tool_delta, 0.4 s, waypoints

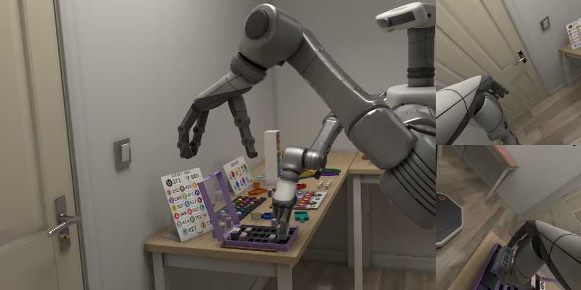R 190 536 1585, -12 98 14, -40 8 -91, 33, tips 13 17 134, 17 82 135, 7 48 68, -11 47 60. L -2 154 903, 0 100 0, 93 0 -37, 104, tips 9 10 133, 25 -112 135, 7 -113 135, -11 -113 131. Base. Camera 609, -1 16 99, 100 6 0

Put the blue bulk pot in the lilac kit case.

R501501514500500500485t500516498i501485498m500500500r500499500 B500500500
